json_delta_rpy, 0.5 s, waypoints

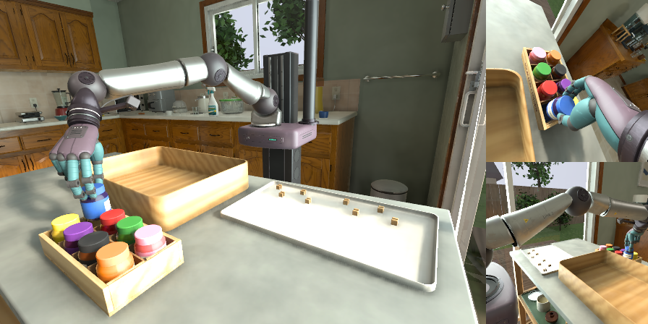R 800 2 116, 0 0 -100, 72 70 0, 37, tips 16 22 124, 24 74 125, 6 75 125, -10 43 56, -22 42 51. Base. Camera 1013 546 298, -78 -56 -27, -57 82 -5

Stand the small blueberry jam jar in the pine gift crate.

{"arm": {"position": {"x": -2.2, "y": 0.5, "z": -38.9}, "rotation": {"roll": 0.0, "pitch": -0.2, "yaw": 0.0}, "grip": 0.23, "thumb": {"thumb_x": 1.0, "thumb_y": 25.0, "thumb_z": -7.0}, "index": {"index_x": -1.5, "index_y": -11.9, "index_z": -2.7}, "middle": {"middle_x": 0.1, "middle_y": -12.8, "middle_z": -3.9}, "ring": {"ring_x": -0.5, "ring_y": -0.4, "ring_z": 0.3}, "little": {"little_x": 0.4, "little_y": -0.2, "little_z": 0.4}}, "base": {"forward": -0.3, "left": 0.3, "turn_left": 0.0}}
